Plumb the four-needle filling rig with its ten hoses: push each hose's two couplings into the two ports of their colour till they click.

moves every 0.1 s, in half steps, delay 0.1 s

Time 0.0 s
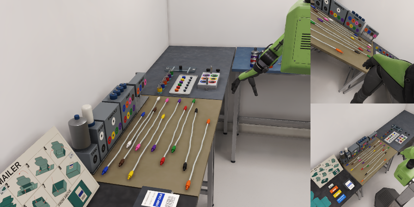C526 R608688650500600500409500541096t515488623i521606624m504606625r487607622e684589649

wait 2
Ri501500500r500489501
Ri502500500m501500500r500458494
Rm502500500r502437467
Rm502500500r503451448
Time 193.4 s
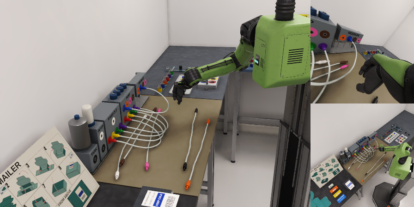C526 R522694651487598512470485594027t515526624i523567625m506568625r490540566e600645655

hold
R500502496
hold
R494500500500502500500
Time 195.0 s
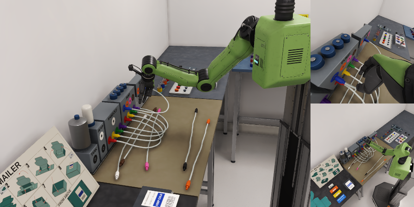C526 R472679626469593478520529594027t515526624i523567625m506568625r490540566e553655620

R483484481
R494496494498500502500
hold
R500500500
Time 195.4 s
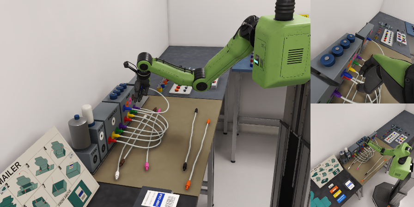C526 R468676622469591475520532592026t515526624i523567625m506568625r490540566e547652615

R498500502500502500500
R483508509496504494500
R469518518495508488500
R460526523491510483500
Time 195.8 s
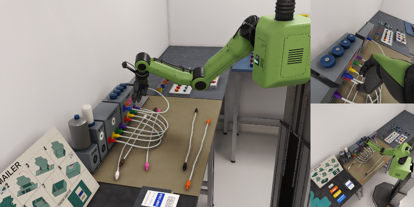C526 R466677623471592474523533592026t515526624i523567625m506568625r490540566e545651615

R462530522489510481500
R473528512491506487500
R486526503494504494500
R492524497496502498500
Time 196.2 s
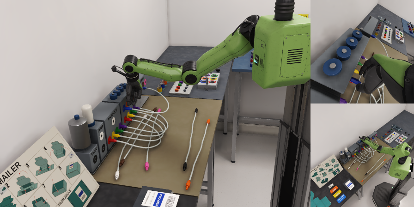C526 R460684627480593469532536588026t515526624i523567625m506568625r490540566e535642612

R494520496
R494522494
R494522494498500500500
R496512496
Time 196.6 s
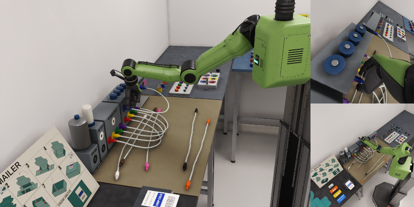C526 R458688625480592468533537587026t515526624i523567625m506568625r490540566e534640611

hold
hold
Rt500505500i500495500m500495500
hold
Rt500505500i500495500m500495500
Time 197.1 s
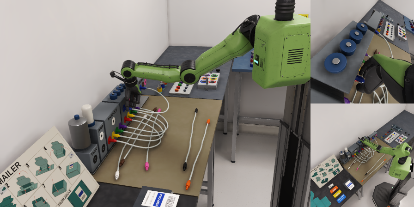C526 R458689625480592467533538587024t515527624i523566625m506567625r490540566e533640610

Rt500504500i500495500m500495500
Rt500504500i500495500m500495500
Rt500499500i500495500m500495500
Rt500499500m500495500
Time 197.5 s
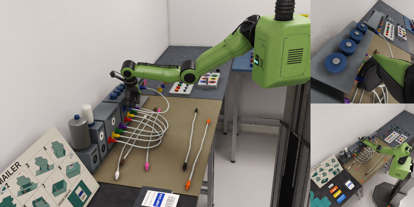C526 R458689625480592467533538587012t515532625i523559626m506559625r490540566e533640610

Ri500500499m500495500
R500500498t501508498i500497499m500499499
Rt501516495i499494498m499497497r500500497
Rt502518495i499492498m499495497
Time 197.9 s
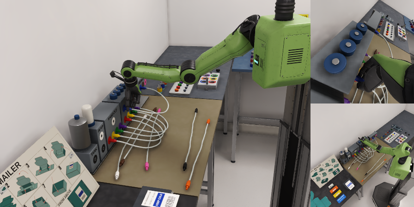C526 R458689625480592467533538587011t515531625i524558625m507556626r490540566e533640610

Rt501515496i498491497m499494497r500500497
Rr500500497
Rt502515495m500493497r500500497
Rr500500497
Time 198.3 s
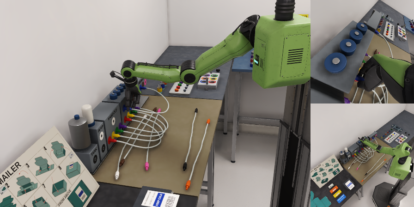C526 R458689625480592467533538587009t515533624i524558626m506557625r490540562e533640610

hold
Rr500501497
R494498500500500502500t503525490i498486494m499488494
R484494501500500506500t505537482i496480491m499483490
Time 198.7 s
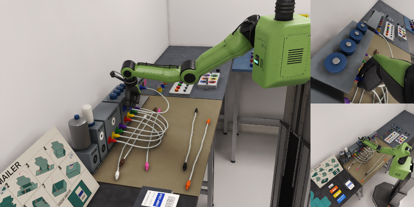C526 R458689625480592467533538587009t515534624i524558626m506557625r490541559e533640610

R472492500497500508500t506540478i495478490m499481489r500501499
R464490500497500508500t508544474i495475488m500478487
R464490502497498508500t511547469i496472485m502476485r500501499
R464488502t511548467i493470484m500473483
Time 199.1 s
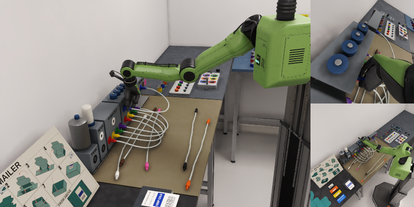C526 R457689625478592466533539586006t511536623i524558626m504557625r490542557e532638610

R466488502
hold
Rt512547468i493469484m500472482
R476492502502498506500t511543473i494472486m500474484
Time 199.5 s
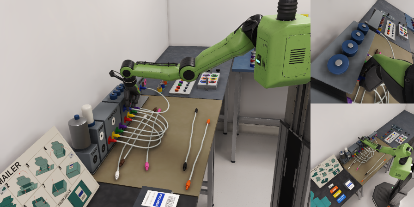C526 R456689625479591466533540586005t511538623i524559626m504558626r490543556e531637609

R490496503502498502500t507524489i497486494m501487492r500499504
R496498504502498498500t504499500i499502498m501503498r500498508
R496500504t503489501i500508499m501509499r500499507
Rt503488502i500508500m501510500r500499506
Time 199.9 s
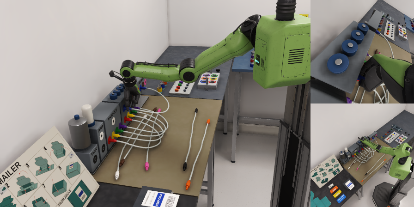C526 R457689625480592466533539586008t513537623i524560626m505559625r490541560e532638610

R498498506t502488501m501507500
R506486506502500500500t500496500m500502500
R511468511504500500500t500501500i499500500m500499500
R521454515508498503500
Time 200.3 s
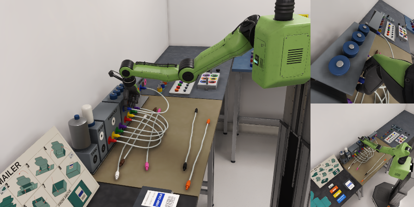C526 R456688626479592467533538586029t515524624i524568626m506569625r490540566e532638610

R535448514512496507500
R555466524518494507500
R577500545524490506500
R590530560528488504500i501500500
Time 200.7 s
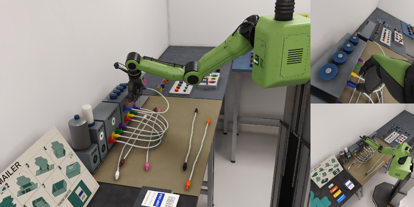C526 R463679630476594474529532590026t515526624i523568626m506568625r490540566e540645616

R592546568528486500500
R594548567528482498500
R602544561530478496500
R611536552530470494500
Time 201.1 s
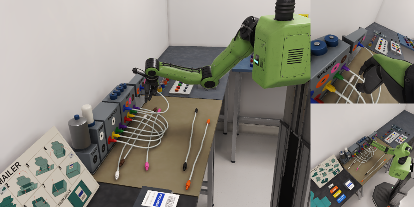C526 R483687645477597492519513597026t515526624i524568626m506568625r490540566e561655630

R618528538531464490500
R619520518527458488500
R614514498521454485500
R597510485515456485500
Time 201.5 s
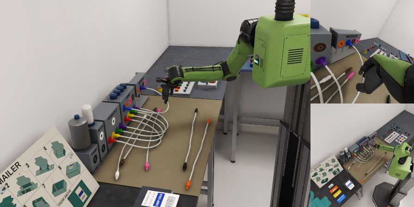C526 R507693654482598508493491599026t515526624i524568626m506568625r490540566e589653647

R574508479509466487500
R543506481503480490500
R517504489500492494500
hold
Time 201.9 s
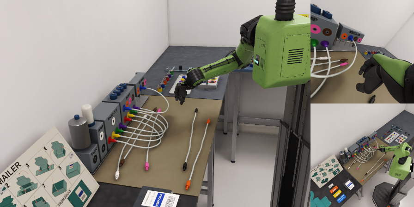C526 R524694650488599512467485593026t515526624i524568626m506568625r490540566e603643656

hold
hold
R502500500
R502500502
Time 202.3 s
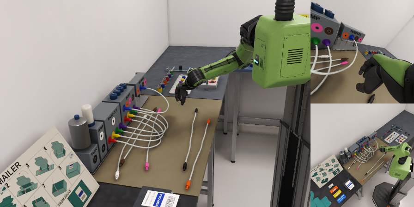C526 R524695650489599512466485593026t515526624i524568626m506568625r490540566e603643656

hold
R500500502500500500500
R500500500
hold
R494498500500502502500
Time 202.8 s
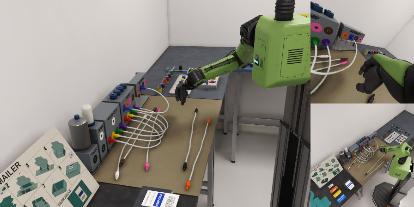C526 R524695650489599512466485593026t515526624i524568626m506568625r490540566e603643657

R470498502495514508500
R440496504491528513500
R410492496483538515500
R389486482477544516500
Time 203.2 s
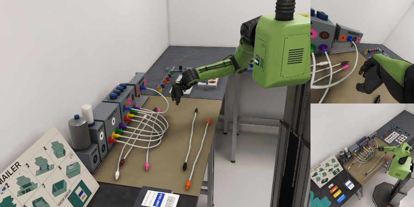C526 R516694651484598509480488597026t515526624i524568626m506568625r490540566e599648652

R382478464471542516500
R385470450469536514500
R392460437469528512500
R399454429469522510500
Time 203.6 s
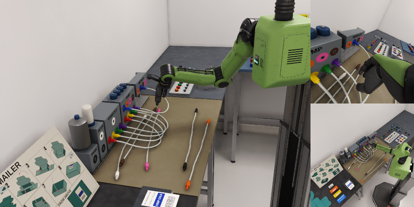C526 R491689642475597494509509599026t515526624i524568626m506568625r490540566e575658635

R407448426472516506500
R419448426476510504500
R440456442482506505500
R463470461488504503500
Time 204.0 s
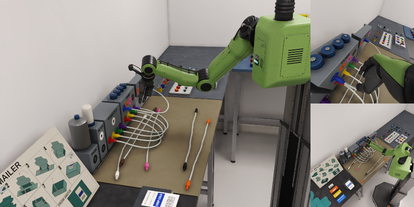C526 R472679626470593478519529594026t515526624i524568626m506568625r490540566e553655620

R483484481
hold
hold
hold
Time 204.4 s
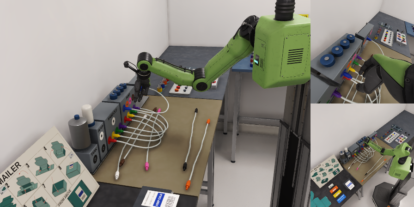C526 R469676622468591475520532592026t515526624i524568626m506568625r490540566e547652615

R483508509498504494500
R467518520495508488500
R458526523491510483500
R460530521489510481500
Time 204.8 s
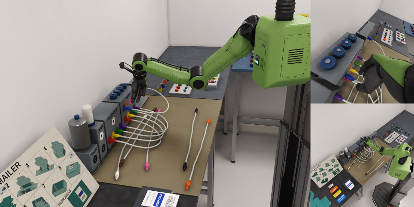C526 R464678625473592473525534591026t515526624i524568626m506568625r490540566e543649615

R473528514491508485500
R486526503494504494500
R492524497496502498500
R494522494
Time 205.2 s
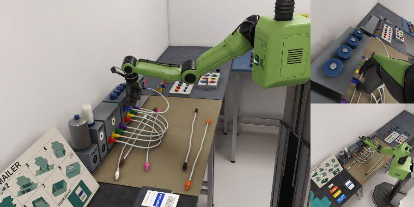C526 R459685627480593469533536587026t515526624i524568626m506568625r490540566e534641612

R494522494
R494520494500500502500
R496512496
R500504498500500500500
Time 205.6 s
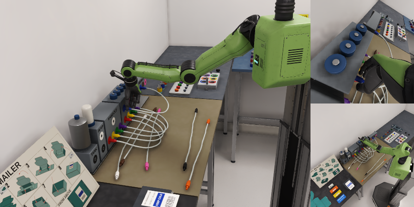C526 R458689625479592468533538587026t515526624i524568626m506568625r490540566e533640610

hold
Rt500504500i500495500m500496500
Rt500505500i500494500
Ri500494500m500495500
Rt499504500i500494500m500495500
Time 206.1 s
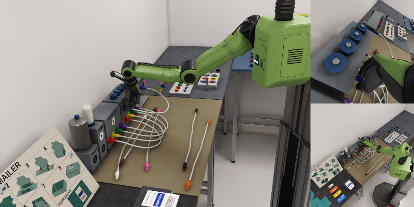C526 R458689625479592467533538587020t516529624i524564626m506565625r490540566e533640610

Rt499504500i500494500m500495500
Rt500499500i499493500m500495500
Ri499498499m500495500
Rm500495500
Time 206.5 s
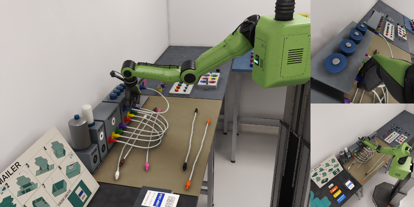C526 R458689625479592468533538587012t515531625i524558627m506559625r490540566e533640610

Rm500495500
Rt500506499i500496499m500499499
Rt501513497i499493499m500497498r500500498
Rt501519494i498491497m499494496r500500497
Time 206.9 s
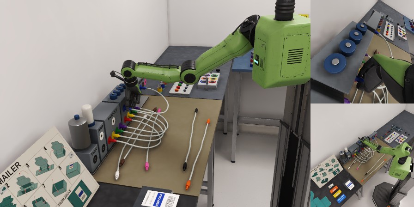C526 R458689625479592468533538587011t515530625i524557625m506555626r490540566e534640610

Rt501516495r500500497
Rt501514496r500500497
Rt502515495i499491497m500493497r500500497
Rr500500497
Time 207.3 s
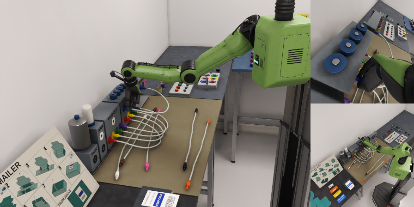C526 R458689625479592468533538587009t515532624i523556626m506555625r490540563e533640610

hold
R498500500t502519494i497489496m500491496r500501497
R492496499500500502500t503531487i496483493m499486492
R484492499500500504500t505538481i495479491m498482490
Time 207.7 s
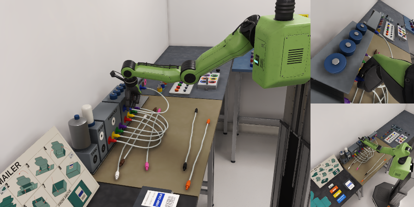C526 R458689625479592467533538587008t515532624i524556626m506555625r490541559e533640610

R478490499500498506500t506543476i495476488m498479487r500501499
R470488500497498508500t508547471i493473486m497476485r500501499
R462488499t509550467i491471484m497474483
R460488499499500510500i493469484m498473483r499501499
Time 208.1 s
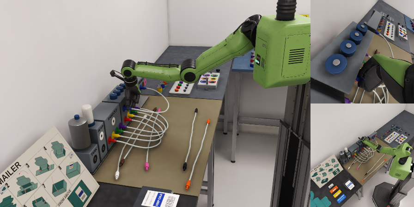C526 R457689625479592466532539586007t514535624i524557626m506555625r490542557e532639610

R466490500
R468488500t510550467i492468483m498472482
R468490500499498508500
hold
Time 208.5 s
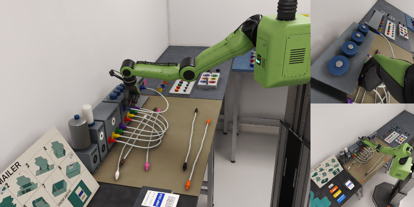C526 R456688625478591466533540586006t513536623i524558627m505556626r489543556e531637609

hold
R476492500502498506500t510549468i493470485
R486494501502498502500t507539479i495476489m499480488r501499502
R494498502502498500500t503513495i498495497m500497496r501499505
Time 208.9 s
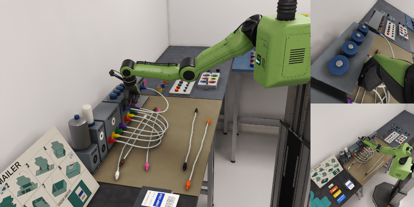C526 R456688625478592466532539586006t514536624i524558627m506556626r489543556e531637610

R500500500502500498500t501493500i500510499m500509499r501497507
R500500500t501490501i501510499m501511500r500498507
R502500504t501489501i501508498m501510500r500499505
Rt500494501i500503499m500505500
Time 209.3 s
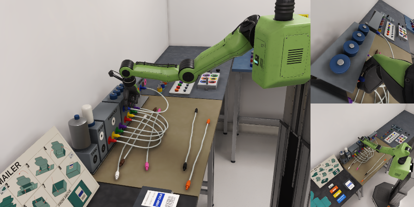C526 R456688625479592467533539586023t515529624i524567626m506566625r490540564e532638610

R504496502t500499500i500499500m500501500
R506478506502500500500m500499500
R513460513504498500500i500499500
R527450516510496505500
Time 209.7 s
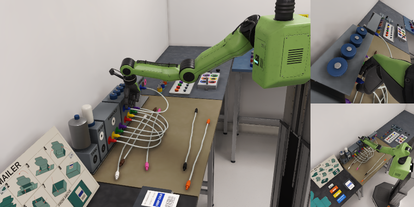C526 R457685627479592468533537587027t515526624i524567625m506568625r490540566e532639611

R543454517513494509500
R566482535521492509500
R583516552526490506500
R592540564528488502500
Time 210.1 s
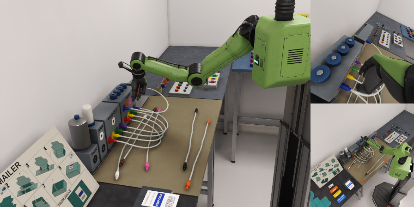C526 R468679633475594479526528592027t515526624i524567625m506568625r490540566e542647618

R594548569528484498500
R600548565530480496500
R606542557530474494500
R613532544531468492500
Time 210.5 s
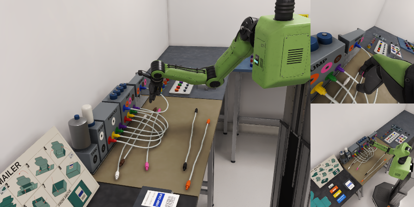C526 R489689648478597496514507599027t515526624i524567625m506568625r490540566e565656632

R618524530529460490500
R618518510525454486500
R611514492519454483500
R587510482511462485500
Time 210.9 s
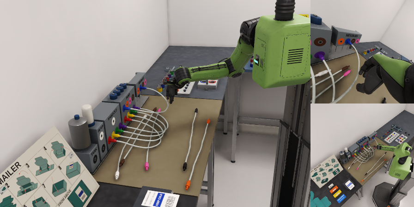C526 R513694653484598510483487598027t515526624i524567625m506568625r490540566e592651649

R559506480507474488500
R529504488503486492500
R508504495
hold
